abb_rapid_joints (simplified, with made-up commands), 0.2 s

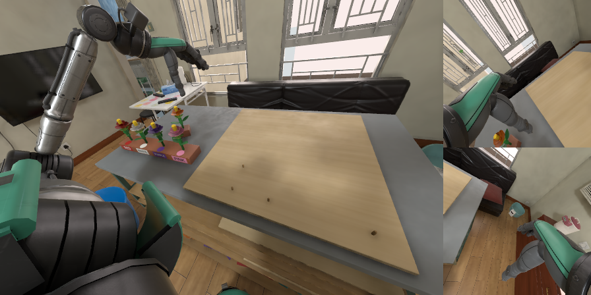R joints 122 73 -66 108 87 -98 34, 482 -323 1134, 0 0 -100, 100 0 0, 96, tips 15 -12 123, 21 106 124, 4 106 125, -13 107 122, -28 104 102. L joints 136 108 -81 119 89 -75 18, 430 461 1117, 35 -6 -93, -93 -11 -34, 96, tips 15 12 123, 21 -106 124, 4 -106 126, -13 -107 122, -28 -105 102. Torso joints 165. Base. Head 45 30. Camera 164 64 1218, 49 61 -62, 69 -71 -16
T_ROB_R: MoveAbsJ [122.5,73.4,-66.4,108.2,87.3,-97.8,33.6], v10, fine, tool0;
T_ROB_R: g_MoveTo 96.0;
T_ROB_R: Set_thumb [14.9,-12.0,123.1];
T_ROB_R: Set_index [21.1,105.6,124.2];
T_ROB_R: Set_middle [3.9,106.3,125.3];
T_ROB_R: Set_ring [-12.5,106.7,121.6];
T_ROB_R: Set_little [-28.1,104.4,102.2];
T_ROB_L: MoveAbsJ [136.5,108.5,-80.8,118.8,89.0,-74.6,18.4], v10, fine, tool0;
T_ROB_L: g_MoveTo 96.0;
T_ROB_L: Set_thumb [15.2,12.3,122.8];
T_ROB_L: Set_index [21.0,-105.6,124.3];
T_ROB_L: Set_middle [4.2,-106.2,125.5];
T_ROB_L: Set_ring [-12.6,-106.8,121.6];
T_ROB_L: Set_little [-28.2,-104.7,102.0];
Set_torso [165.4];
Set_base [0.0,0.0,0.0];
Set_head [44.9,29.7];

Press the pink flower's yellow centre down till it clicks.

Stop;
